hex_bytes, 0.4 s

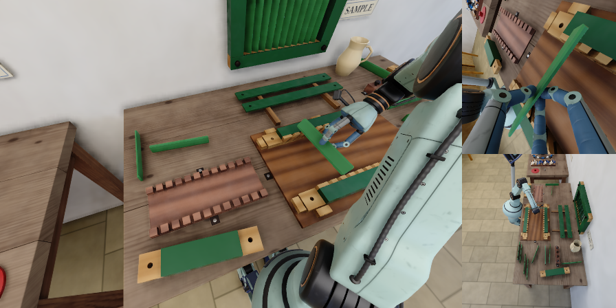R 301 426 351, -66 69 -29, 63 72 29, 4, tips 0 -13 146, 6 6 144, -7 6 144. Base. Head -20 54. Camera 520, 0 81 58, 100 0 0

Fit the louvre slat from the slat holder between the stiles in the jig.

7F88EA8B586C8058A0FFF800800800800800800800800800800800800800800
